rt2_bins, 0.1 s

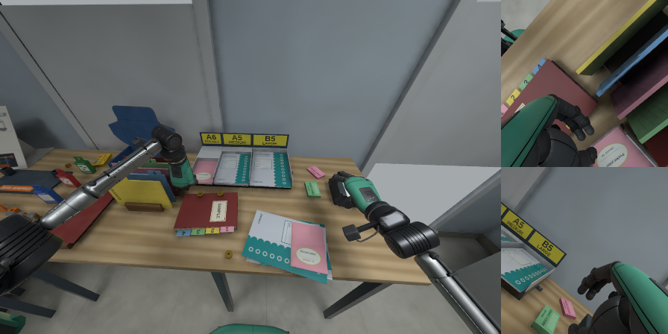R 475 -250 996, 62 11 -78, 77 13 63, 42, tips 15 19 124, 24 75 125, 6 75 125, -10 40 66, -21 40 59. L 556 263 963, 72 -5 -69, 69 -8 72, 15, tips 15 -32 124, 24 -62 125, 6 -62 125, -10 -40 66, -21 -39 59. Base. Head 3 38. Camera 104 4 1404, 76 4 -65, 5 -100 0

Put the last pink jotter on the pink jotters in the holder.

0 128 128 128 128 128 128 144 128 128 128 128 128 128 128 128 128 128 128 128 128 128 128 121 127 131 128 116 134 216 128 128 128 128 128 128 128 128 128 128 128 128 128 128 128 128 128 128 128 128
